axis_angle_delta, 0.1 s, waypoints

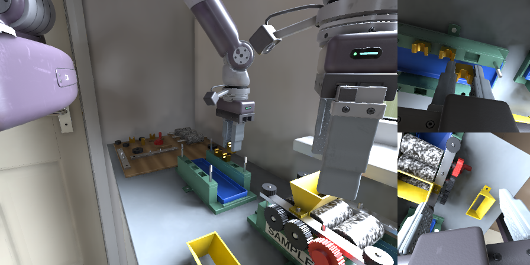R 401 -304 211, 0 0 -100, -81 -58 0, 94. L 493 -10 120, -1 2 -100, 6 -100 -2, 23. Base. Camera 176 -414 304, 45 85 -28, 88 -47 0

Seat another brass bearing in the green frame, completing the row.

right position: 0.0 0.1 0.0; rotation: 0.01 0.53 0.85 0.4
left position: 0.4 -1.4 -1.8; rotation: -0.12 -0.06 -0.99 3.0; gripper: 0.0
base: 0.0 0.0 0.0
